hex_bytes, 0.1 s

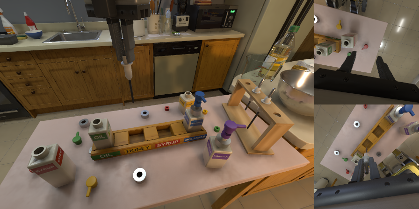R -72 106 299, 1 100 0, 92 -1 -40, 15. L -354 170 136, 0 100 1, -98 0 -21, 54. Base. Camera 425, 0 64 77, 100 0 0

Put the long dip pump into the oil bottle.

73171F8237FD8007A8E6580080080080080080082C800800800
